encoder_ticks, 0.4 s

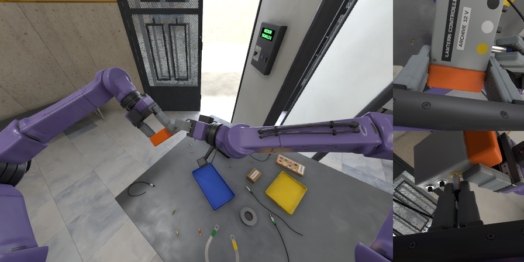R joints 133 40 59 130 1 26 -32, 472 57 296, 56 80 -20, -53 54 65, 9. L joints 102 52 96 95 105 107 9, 454 118 270, -29 -61 -73, -2 -76 65, 72. Torso joints 722. Base. Head 0 44. Camera 133 0 592, 72 0 -70, 0 -100 0
3562,2506,2720,3527,2062,2340,1688,9,3209,2634,3145,3134,3244,3261,2147,72,722,0,0,2048,2049,2549

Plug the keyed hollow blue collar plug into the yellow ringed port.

3566,2513,2717,3531,2064,2335,1688,24,3211,2636,3144,3135,3243,3264,2148,62,722,0,0,2048,2049,2548
